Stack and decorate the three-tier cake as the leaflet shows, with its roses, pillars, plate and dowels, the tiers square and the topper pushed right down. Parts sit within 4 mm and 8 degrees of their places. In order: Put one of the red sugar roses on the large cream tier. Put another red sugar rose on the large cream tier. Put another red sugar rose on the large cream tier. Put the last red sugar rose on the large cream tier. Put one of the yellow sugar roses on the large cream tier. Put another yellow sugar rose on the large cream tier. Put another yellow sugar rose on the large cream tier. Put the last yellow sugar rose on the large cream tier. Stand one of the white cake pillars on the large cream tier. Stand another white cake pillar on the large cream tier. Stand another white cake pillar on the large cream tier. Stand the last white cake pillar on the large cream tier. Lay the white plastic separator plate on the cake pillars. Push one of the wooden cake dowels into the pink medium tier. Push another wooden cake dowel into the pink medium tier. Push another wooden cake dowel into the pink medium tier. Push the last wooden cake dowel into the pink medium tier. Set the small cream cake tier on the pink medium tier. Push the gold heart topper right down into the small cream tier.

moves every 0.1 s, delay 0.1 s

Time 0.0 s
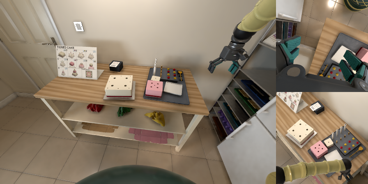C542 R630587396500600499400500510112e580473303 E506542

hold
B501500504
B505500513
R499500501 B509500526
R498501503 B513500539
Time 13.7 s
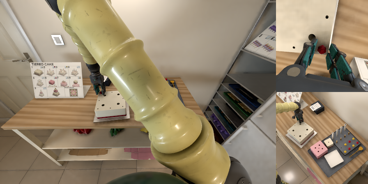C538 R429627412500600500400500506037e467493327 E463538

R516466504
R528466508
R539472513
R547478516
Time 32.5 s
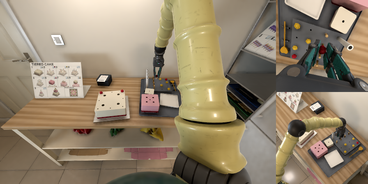C538 R540613452500600500400500506020e536485356 E463538

R466487461
R466489461
R466491461
R465493460
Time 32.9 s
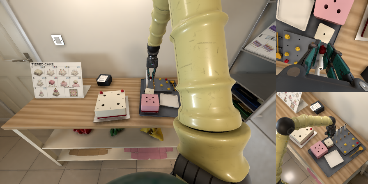C538 R525608435500600500400500506020e527475343 E463538

R465494460
R465495460
R466497460
R466499461e478490471
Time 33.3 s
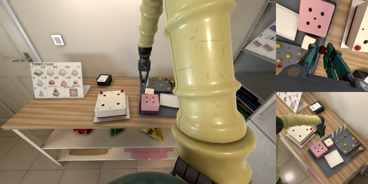C538 R510606418500600500400500506020e518468329 E463538

R466500461
R465502460
R465503460
R466505461
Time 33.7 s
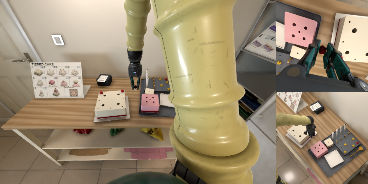C538 R495606400501600500400501506020e508465317 E463538

R466508461
R467511463
R470515466
R477518473
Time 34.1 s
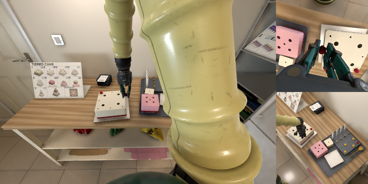C538 R481610384501600500400501506020e499463306 E463538

R487519484
R494514494
hold
hold
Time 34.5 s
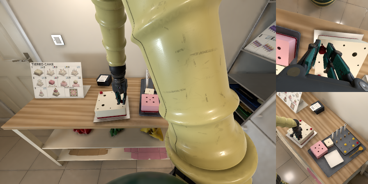C538 R475617377500600500400500506020e495465305 E463538

hold
R500506500
R500512501
R500514501
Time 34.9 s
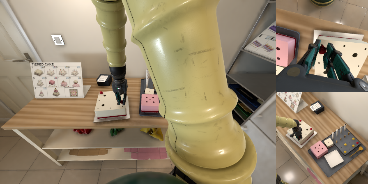C538 R475619378500600500400500506020e495466306 E463538

R501513500501501500500
R501514499
R500515500500500500517
R500510500
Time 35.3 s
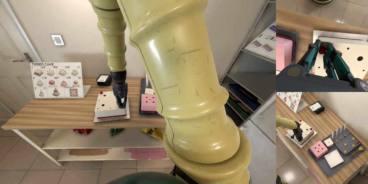C538 R475625378500600500400500506020e493468311 E463538

R500503500
hold
hold
hold
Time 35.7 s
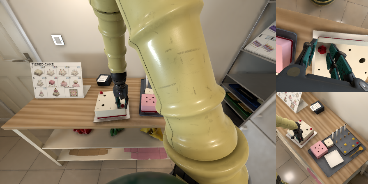C538 R475627378500600500400500506037e492469314 E463538

hold
hold
R500500499
hold
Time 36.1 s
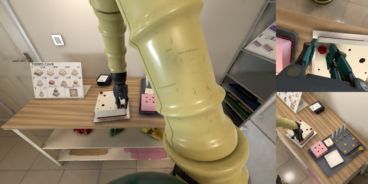C538 R476627378500600500400500506037e493469313 E463538

hold
R500500500
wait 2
R501487501
R503475503
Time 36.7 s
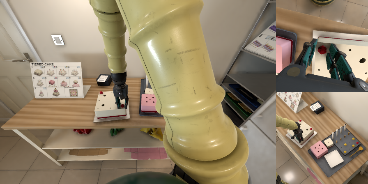C538 R476627378500600500400500506037e493469313 E463538

R510468510
R518469520
R526475530e517494502
R532481536e518498512
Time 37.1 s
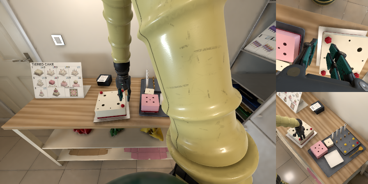C538 R481613384500600500400500506037e498465308 E463538

R535486538e520501520
R535491538e520503524
R536495540e519505527
R535497540e518507528
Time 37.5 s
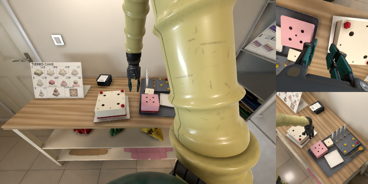C538 R497608401500600499400500506037e507464316 E463538

R535499540e519508528
R536500540e519510529
R537502540e519511529
R536503540
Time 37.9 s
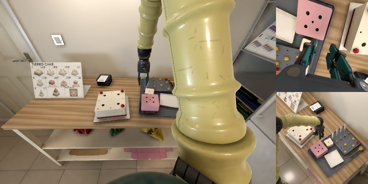C538 R513607419500600499400500506037e517468329 E463538

R535504539
R535505539
R536507539
R535507540
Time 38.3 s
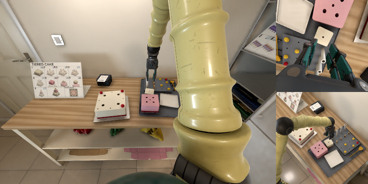C538 R529609437500600499400500506037e526475342 E463538

R535508539
R535509539
R535511539
R534512538
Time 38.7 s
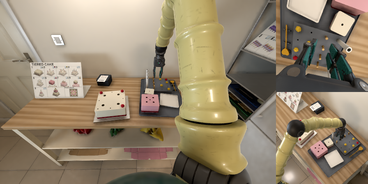C538 R545613454500600499400500506037e536484355 E463538

R534513538
R534514538
R534516538
R533519537
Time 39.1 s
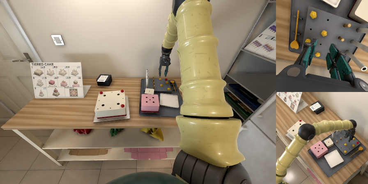C538 R560619471500600499400500507037e546497368 E463538

R531523535
R526526530
R517526520
R508522510
